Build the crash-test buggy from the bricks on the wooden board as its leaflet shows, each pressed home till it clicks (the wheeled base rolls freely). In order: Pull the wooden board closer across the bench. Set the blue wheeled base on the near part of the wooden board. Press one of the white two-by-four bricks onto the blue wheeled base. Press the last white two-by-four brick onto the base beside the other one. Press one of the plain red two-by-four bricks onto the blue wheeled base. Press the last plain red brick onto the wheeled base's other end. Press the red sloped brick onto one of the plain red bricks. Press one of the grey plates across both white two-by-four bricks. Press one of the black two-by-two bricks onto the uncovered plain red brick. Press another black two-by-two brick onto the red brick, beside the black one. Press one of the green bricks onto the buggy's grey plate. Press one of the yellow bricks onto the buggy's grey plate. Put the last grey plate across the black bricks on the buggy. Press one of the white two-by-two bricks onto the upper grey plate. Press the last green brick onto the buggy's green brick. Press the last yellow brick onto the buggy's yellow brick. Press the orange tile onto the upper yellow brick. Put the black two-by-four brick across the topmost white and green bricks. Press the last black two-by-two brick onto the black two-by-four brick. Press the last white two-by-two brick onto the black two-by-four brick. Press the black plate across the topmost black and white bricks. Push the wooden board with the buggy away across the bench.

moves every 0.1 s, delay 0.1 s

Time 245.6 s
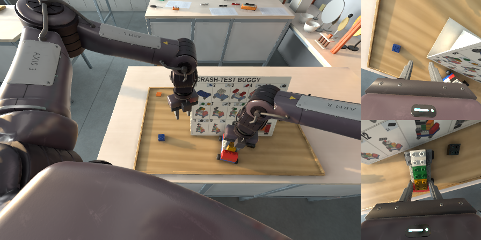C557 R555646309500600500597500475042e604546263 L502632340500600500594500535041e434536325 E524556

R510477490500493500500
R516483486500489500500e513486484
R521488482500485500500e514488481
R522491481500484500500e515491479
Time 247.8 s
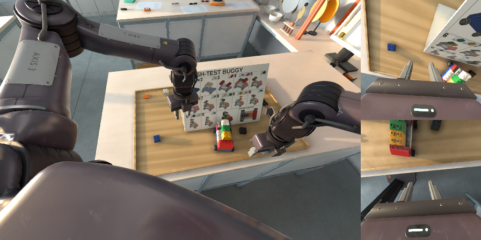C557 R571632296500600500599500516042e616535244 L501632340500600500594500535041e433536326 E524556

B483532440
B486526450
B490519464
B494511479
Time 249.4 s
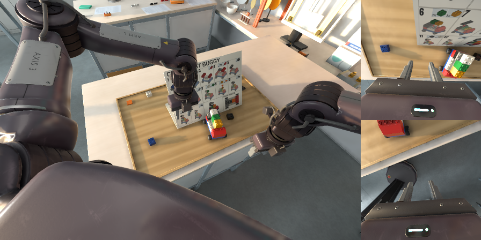C557 R571632296500600500599500516042e616536244 L501632340500600500594500535041e434536326 E524556

L460502509
L452504514
L450507518
L451509521e471504487
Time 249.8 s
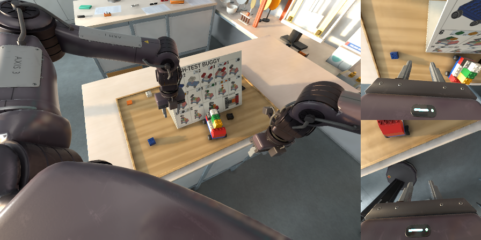C557 R571632296500600500599500516042e617536244 L486633344501600500594500535047e420537322 E524556

L454510523e479503489
L456511525
L457512526
L458513528
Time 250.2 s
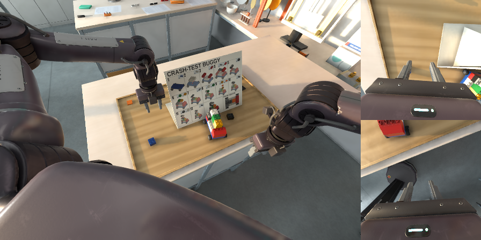C557 R572632296500600500599500516042e617536244 L466638355501600499594500535047e409539316 E524556

L459515529
L461516530
L462516532e505512505
L463516533e509518508
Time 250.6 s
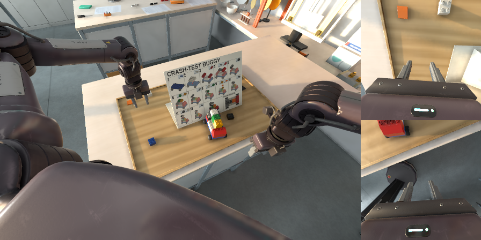C557 R572632296500600500599500516042e617535244 L447645368501600499594500535047e406543315 E524556

L464517532e516516511
L466517531
L470513528
L476511523e524520512
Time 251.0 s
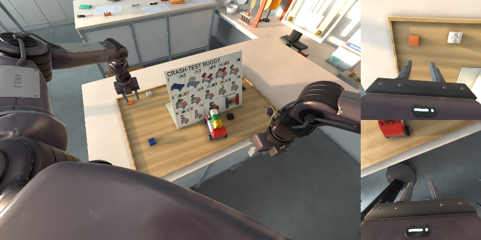C557 R572632296500600500599500516042e617535244 L431653383501600499594500535047e412549319 E524556

L483508516e521519509
L489504508e517513506
L495500503e512505503
L499500499
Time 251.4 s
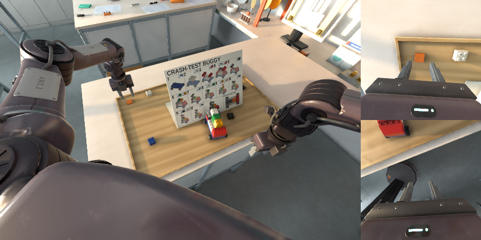C557 R572631296500600500599500516042e617535243 L422656391501600499594499535047e419555322 E524556

hold
hold
hold
hold
L501498497
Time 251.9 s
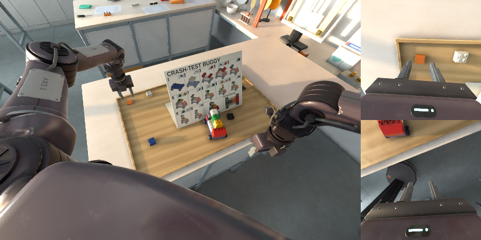C557 R572632296500600500599500516042e617535244 L422657391501600500594500535047e420556322 E524556

L501498496
hold
hold
hold
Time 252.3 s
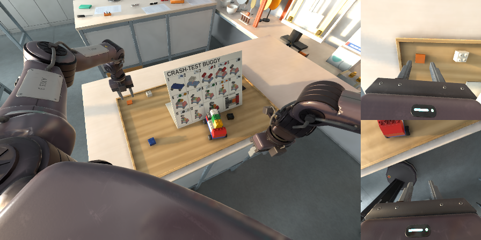C557 R572632296500600500599500516042e617535244 L422657391501600500594500535047e419555322 E524556

L500507496
L499515495
L499517496
L500516497
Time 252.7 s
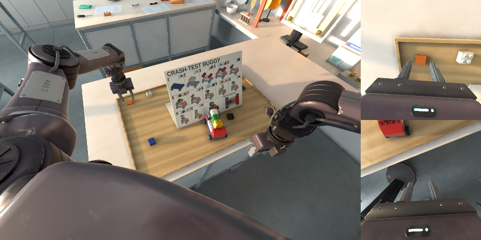C557 R572632296500600500599500516042e617535244 L422662390501600499594500535047e420557322 E524556

L501514497
L501510497501500500471
L501505498
L500501498
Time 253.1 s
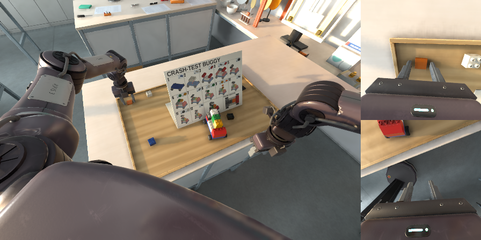C557 R572632296500600500599500516042e617535244 L422668390501600500594499535047e422561322 E524556

hold
L500499497
hold
hold
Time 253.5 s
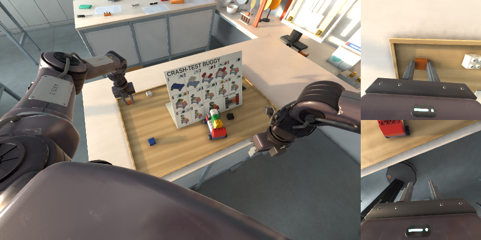C557 R572632296500600500599500516042e617535244 L422668390501600500594499535031e422562322 E524556

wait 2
L500488498
L502476497
L507467492500501500500
L514465484
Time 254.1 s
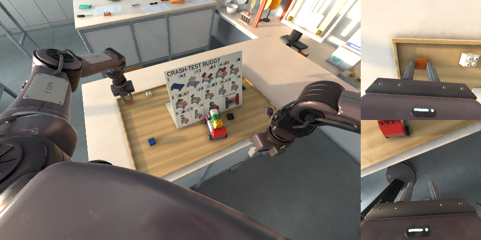C557 R572632296500600500599500516042e617535244 L422663390501600501594499535031e419559322 E524556

L523466476
L530469470499501500500
L534471467499502500500
L535472467500502500500
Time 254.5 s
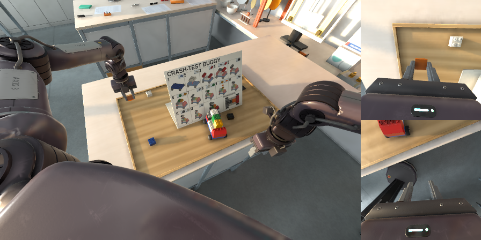C557 R572632296500600500599500516042e617535244 L431649381501600501594499534031e408549316 E524556

L534471468500502500500e491489493
L534471468e497490497
L535472468499501500500e501492500
L536474468499502500500e504489502
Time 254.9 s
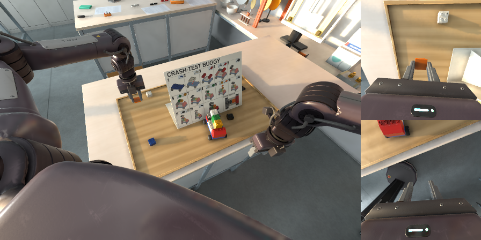C557 R572632296500600500599500516042e617536244 L446637368500600501595499531031e402546312 E524556

L538476469499502500500e510485506
L541478470499502500500e516479509
L543481472499502500500e522479512
L545484474500502500500e526480513
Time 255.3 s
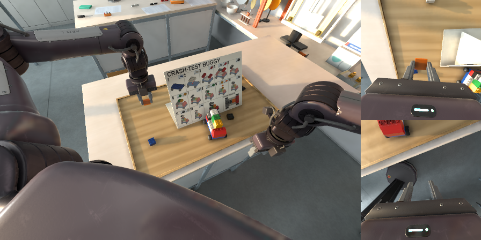C557 R572632296500600500599500516042e617536244 L463627355500600500596500528031e405539313 E524556

L548488477e533483516
L549492480499502499500e537488517
L551498483
L552502486500502500500
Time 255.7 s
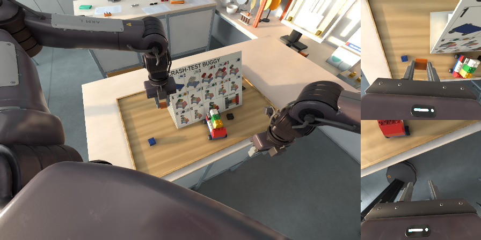C557 R572632296500600500599500516042e617536244 L483621345500600500597500525031e417531319 E524556

L552506489500502500500
L551509492500502499500
L551512495500502499500
L551514496501502499500e555505505
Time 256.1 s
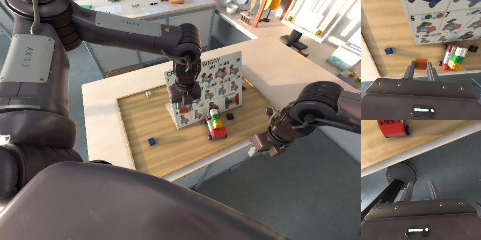C557 R571632296500600500599500516042e616535244 L506624341500600500597500523031e437532325 E524556

L550515497501502500500e555506501
L549515497
L547514497500502499500
R499499499 L542513498
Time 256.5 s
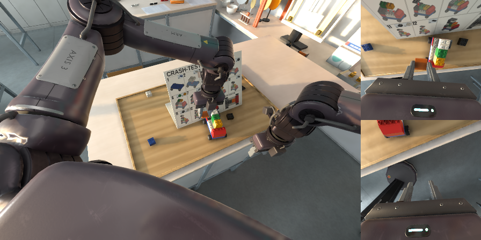C557 R571632296500600500599500516042e616535244 L528631340499600500598501520031e460535326 E524556

L533514498501501499500
L523515498
L511513499501501500500
L502510500500501500500
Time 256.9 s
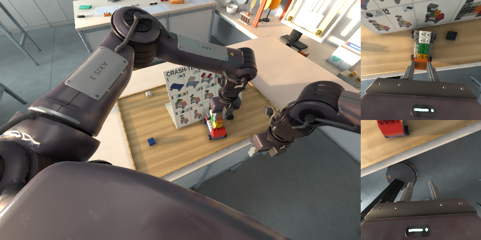C557 R571632296499600500599501516042e616535244 L544637339500600500598500518031e475541323 E524556

L499505500
hold
hold
hold
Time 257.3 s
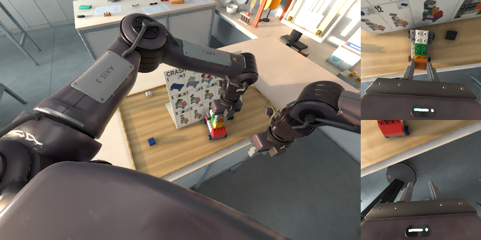C557 R571632296500600500599500516042e616535244 L545640339500600500598500518031e478542323 E524556

hold
hold
L497500500
L496500501
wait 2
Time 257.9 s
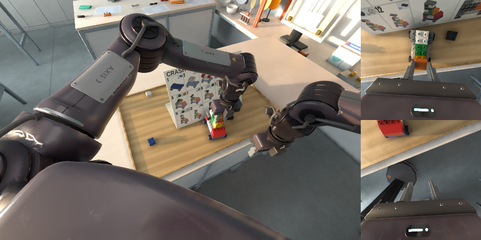C557 R571632296499600500599501516042e616535244 L545640339500600500598500518031e477543323 E524556

hold
L497502500
L496505501500499500500
L496504501
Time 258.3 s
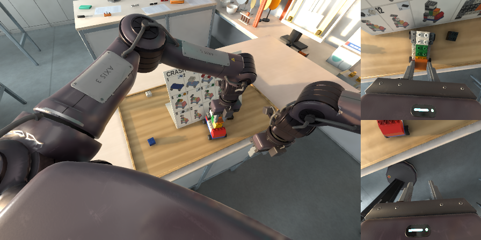C557 R571632296499600500599501516042e616535244 L544641340500600500598500518031e477543323 E524556

hold
hold
hold
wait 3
L499493499501500500500
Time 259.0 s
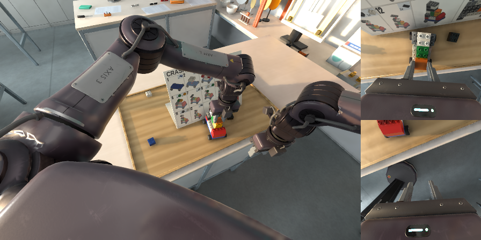C557 R571632296499600500599501516042e616535244 L544642340500600500598500518031e477543323 E524556

L499487498502500500500
L499489498506500501500
L498495498511500502500
L499498497512500502500
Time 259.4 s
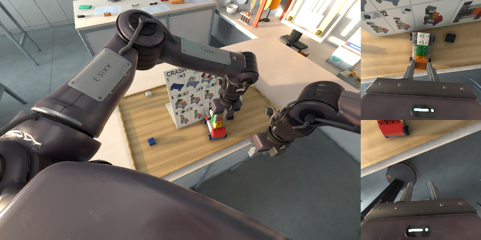C557 R571632296500600500599500516042e616535244 L544638340499600507598500518031e477541323 E524556

L499499498511500502500
L499500498509500502500
L499500498507500501500
L498503499504500500500
